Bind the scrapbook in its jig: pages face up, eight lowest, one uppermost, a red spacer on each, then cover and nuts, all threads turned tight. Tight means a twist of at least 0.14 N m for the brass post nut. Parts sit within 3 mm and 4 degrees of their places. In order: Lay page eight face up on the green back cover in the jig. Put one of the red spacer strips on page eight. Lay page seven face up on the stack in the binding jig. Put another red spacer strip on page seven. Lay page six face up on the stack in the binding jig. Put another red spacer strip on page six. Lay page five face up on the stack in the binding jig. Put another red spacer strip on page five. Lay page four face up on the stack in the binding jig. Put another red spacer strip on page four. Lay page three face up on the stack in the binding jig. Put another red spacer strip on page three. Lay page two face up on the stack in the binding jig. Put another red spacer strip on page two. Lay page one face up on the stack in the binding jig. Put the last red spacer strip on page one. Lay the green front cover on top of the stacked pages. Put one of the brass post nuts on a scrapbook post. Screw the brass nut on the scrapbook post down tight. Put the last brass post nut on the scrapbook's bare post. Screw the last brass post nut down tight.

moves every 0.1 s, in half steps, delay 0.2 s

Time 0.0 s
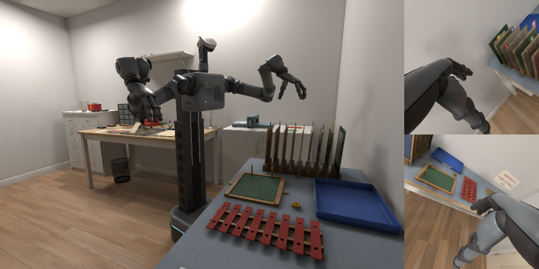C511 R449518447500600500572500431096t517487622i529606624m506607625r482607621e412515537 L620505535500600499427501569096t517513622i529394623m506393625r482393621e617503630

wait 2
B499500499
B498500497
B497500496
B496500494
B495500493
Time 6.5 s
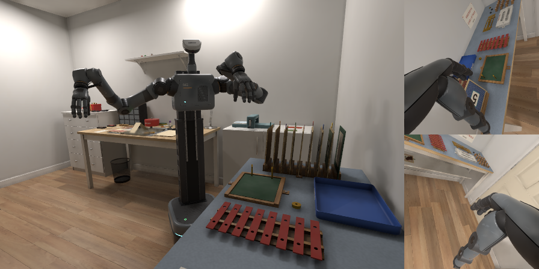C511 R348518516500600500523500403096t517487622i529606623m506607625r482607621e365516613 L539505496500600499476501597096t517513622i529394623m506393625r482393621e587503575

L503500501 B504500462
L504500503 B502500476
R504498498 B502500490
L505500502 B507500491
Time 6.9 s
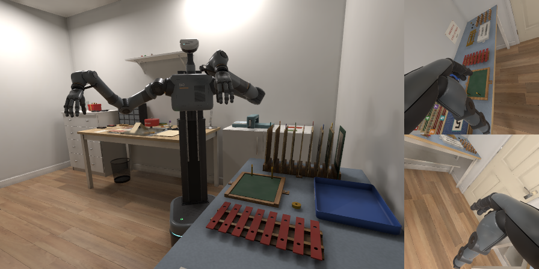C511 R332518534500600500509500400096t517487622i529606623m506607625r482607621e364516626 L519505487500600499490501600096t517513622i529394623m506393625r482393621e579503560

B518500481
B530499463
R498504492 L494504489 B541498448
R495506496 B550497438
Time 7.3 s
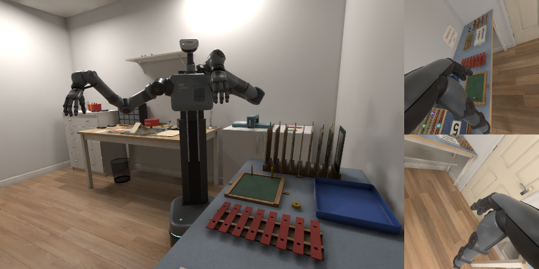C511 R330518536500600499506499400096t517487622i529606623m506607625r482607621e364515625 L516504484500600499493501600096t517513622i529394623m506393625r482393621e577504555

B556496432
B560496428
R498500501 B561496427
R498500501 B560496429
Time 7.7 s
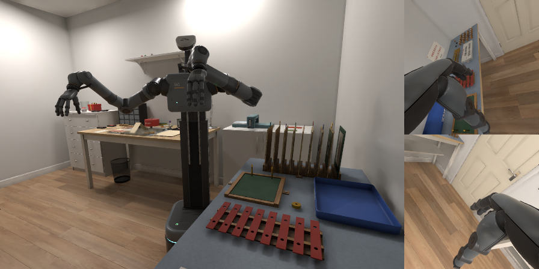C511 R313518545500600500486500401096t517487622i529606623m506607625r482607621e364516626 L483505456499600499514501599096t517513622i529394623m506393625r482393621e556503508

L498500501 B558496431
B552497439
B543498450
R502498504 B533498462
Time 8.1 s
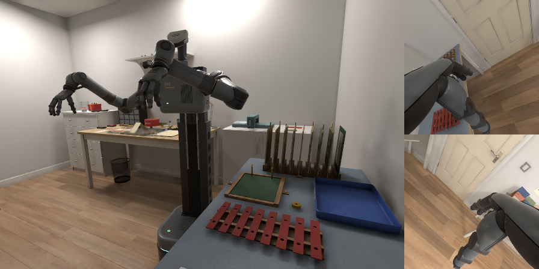C511 R297518557500600500465500406096t517487622i529606623m506607625r482607621e365516626 L445505433499600500535500594096t517513622i529394623m506393625r482393621e528503471

R505496504 B522499473
R504496503 L507496505 B510499489
R504496500 B502499501
L508498503 B500499509
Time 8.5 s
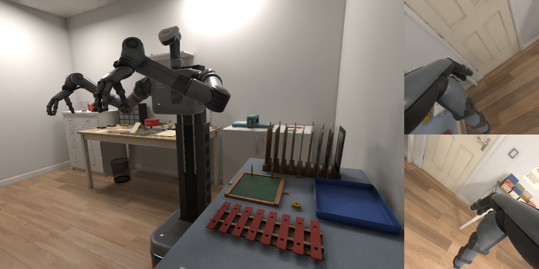C511 R290519564500600500455500411096t517487622i529606623m506607625r482607621e365516625 L424505426500600500544500590096t517513622i529394623m506393625r482393621e514503457

B500499515
B501499522
R498502496 B502499529
B503499536
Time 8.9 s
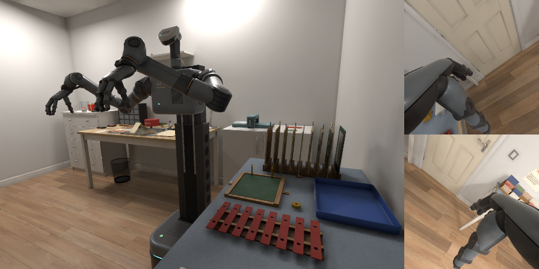C511 R291518558500600500458500409096t517487622i529606623m506607625r482607621e363515621 L429505425499600500541501591096t517513622i529394623m506393625r482393621e519504459

R501500497 L504498500 B503500543
L504498500 B503500550
R504498498 B503500555
B503500560
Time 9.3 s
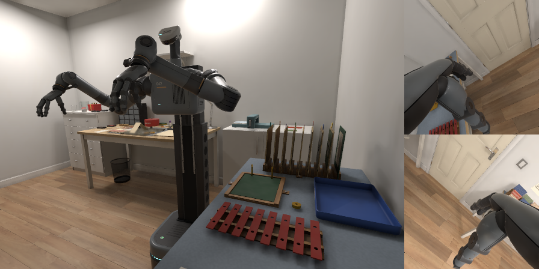C511 R292518540500600500467500406096t517487622i529606623m506607625r482607621e358515611 L443505420500600500533501595096t517513622i529394623m506393625r482393621e528504463

B504500564
R500500500 B504500570
L502500499 B505500574
B505500578
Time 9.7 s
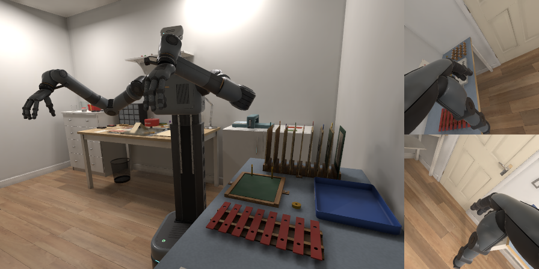C511 R301518504500600500486500401096t517487622i529606623m506607625r482607621e352515583 L472505417500600499513501599096t517513622i529394623m506393625r482393621e550504477

R502498499 L504500500 B505500581
L503500501 B505500584
B505500585
B505500586
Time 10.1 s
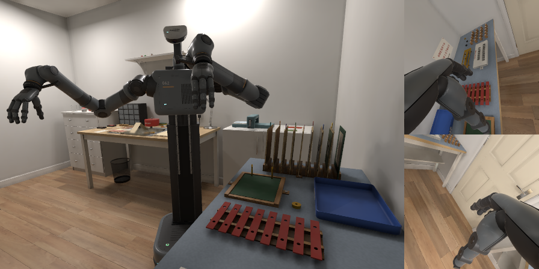C511 R317518470500600500506500400096t517487622i529606623m506607625r482607621e351515561 L503505418500600500493500600096t517513622i529394623m506393625r482393621e565504491

B505500587
B506500587
B506500588
B506500587
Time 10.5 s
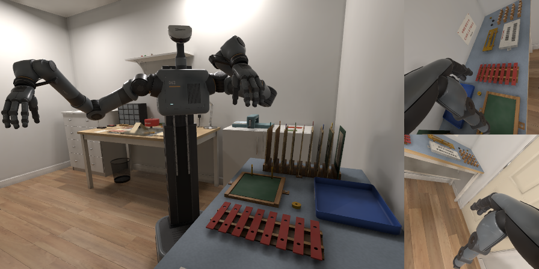C511 R347518433500600500531500405096t517487622i529606623m506607625r482607621e356515529 L539505430500600499469501595096t517513622i529394623m506393625r482393621e581504515

B505500585
B505500581
B505500580
B505500576
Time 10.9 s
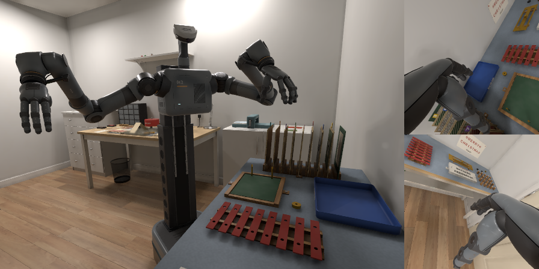C511 R385518404500600500554500416096t517487622i529606623m506607625r482607621e369515500 L572505449500600499446500584096t517513622i529394623m506393625r482393621e591504543

B505500572
B504500567
B504500563
B504499557
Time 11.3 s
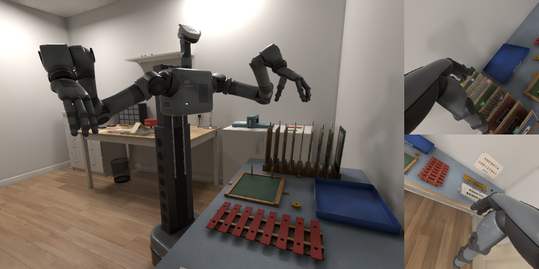C511 R428518386500600500573500432096t517487622i529606623m506607625r482607621e392515473 L598505477500600499427501568096t517513622i529394623m506393625r482393621e593504575

B504499551
R498500501 L499500498 B503499545
B502499539
B502499532
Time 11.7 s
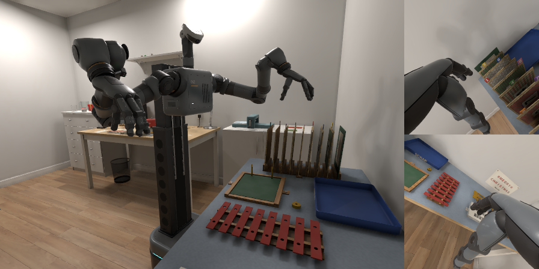C511 R458518381500600500583500445096t517487622i529606623m506607625r482607621e407515461 L611505498500600499416501555096t517513622i529394623m506393625r482393621e590504593

R497500499 L497498499 B502499525
R497500499 B502499517
R497500499 L498500496 B501499511
L499500498
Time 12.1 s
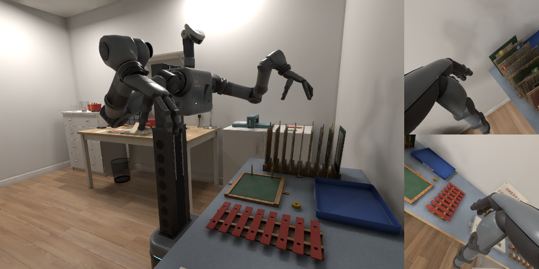C511 R474518380500600500588500452096t517487622i529606623m506607625r482607621e415515456 L616505509500600499412501548096t517513622i529394623m506393625r482393621e588504600

hold
hold
hold
hold
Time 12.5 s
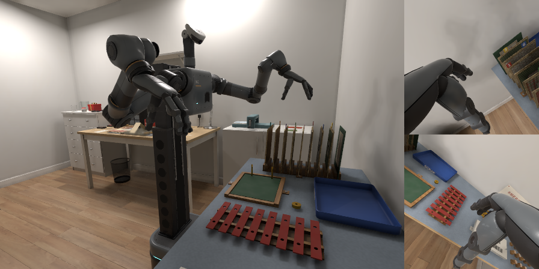C511 R478518380500600500589500454096t517487622i529606623m506607625r482607621e417515455 L617505512500600499411501546096t517513622i529394623m506393625r482393621e588504602

R500500500
hold
hold
B500500500
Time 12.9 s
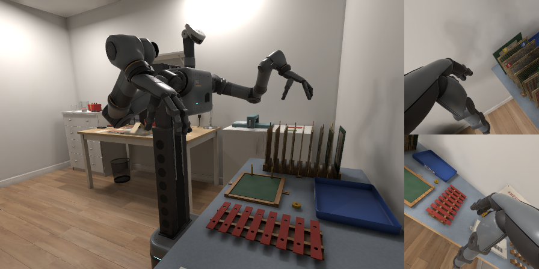C511 R477518380500600500589500454096t517487622i529606623m506607625r482607621e417516455 L617505511500600499411501546096t517513622i529394623m506393625r482393621e588504602

Rr501492501
Rr503463497
Rr505438472
Rr504446451
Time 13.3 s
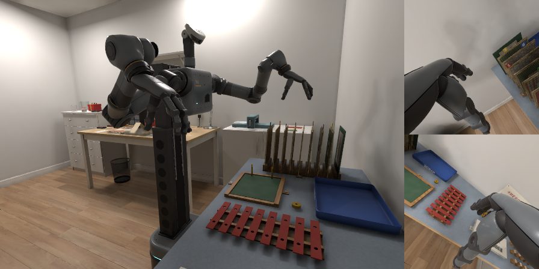C511 R477518380500600500589500454096t517487622i529606623m506607625r483594622e417516455 L617505511500600499411501546096t517513622i529394623m506393625r482393621e588504602

Rr502472455
Rr500494475
Rr500499492
Rr500500495
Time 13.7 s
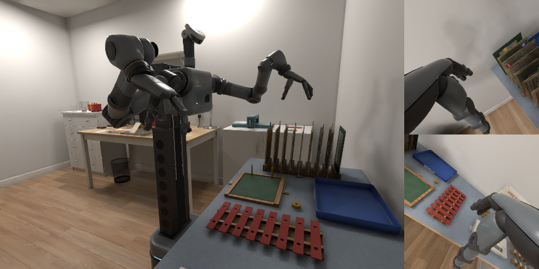C511 R477518380500600500589500454096t517487622i529606623m506607625r487540573e417516455 L617505511500600499411501546096t517513622i529394623m506393625r482393621e588504602

R512498510t500505502i499495501m500494500r500501496 L506500511
R533494524t500511502i499489501m500489500 L513500529
R553492538t500511502i499489501m500488500r500500499 L522500547
R568490548t500511500i499488500m500488500 L527500556
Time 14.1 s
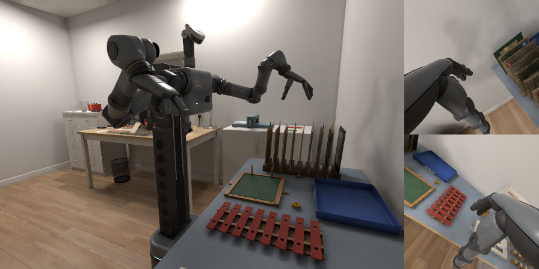C511 R480518382500600500589500454093t517492623i528600625m506601625r487540567e417516455 L618505514500600499411501546096t517513622i529394623m506393625r482393621e587504604

R574488552t500510500i499489500m500488500 L526500550
R574488552t500510500i499489500m500488500 L517500534
R573492550t500511500i499489500m500488500 L509500518
R573492550t500511500i499489500m500488500 L503500505
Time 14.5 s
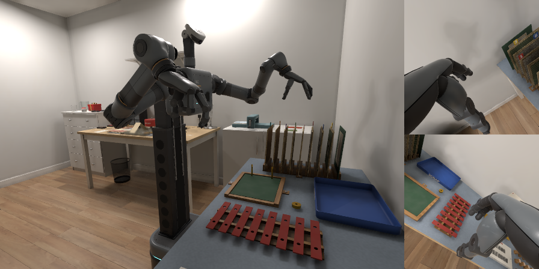C511 R496515392500600499589500454064t517505624i527585625m506586625r487540567e419516454 L624505524500600499411501546096t517513622i529394623m506393625r482393621e586505612

R574490552t500509500i499488500m500488500
R574488552t500509500i499488500m500488500
R572488553t500509500i499488500m500488500 L501500502
R572490553t500510500i499494500m500495500e521470471
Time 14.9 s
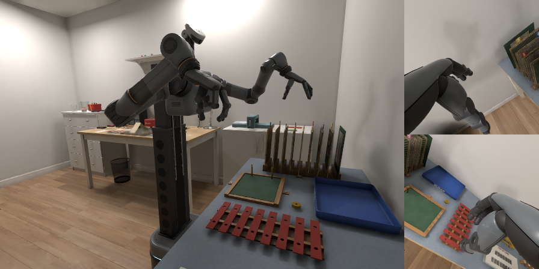C511 R512513403500600500589500454038t517517624i526571625m506571625r487540567e423513449 L624505525500600499411501546096t517513622i529394623m506393625r482393621e586505613

R574490552t500510500i500496500m500496500
R574490552t500508498i500495498m500495498r500500499
R574488552502498499500t500501500i500499500m500498500
R574488552t500503499i500499499m500499499
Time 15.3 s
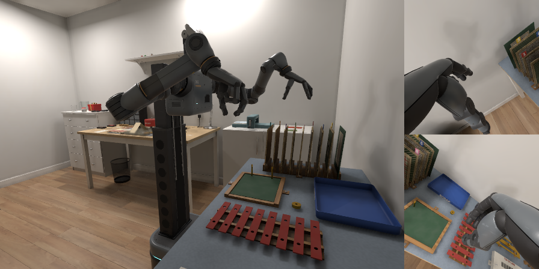C511 R528511414499600500589500454018t517529624i525563625m506563624r487540567e428506442 L624505525500600499411501546096t517513622i529394623m506393625r482393621e586505613

R574490552t501512497i500495499m500496499r500500498
R575490554t500501500i500501500m500501500r500500501
R575490554t500503500i500499500m500499500r500500501
R574488552t499495502i500504501m500503501
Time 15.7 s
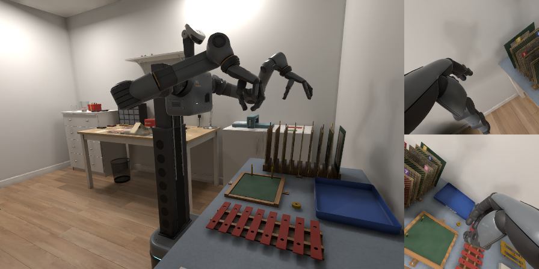C511 R544509425499600500589501454008t518536622i525559624m506560623r487540565e438494435 L624505525500600499411501546096t517513622i529394623m506393625r482393621e586505613

R574488552
R576488551
R577488553499498498500
R577488553t500499500 L500500500
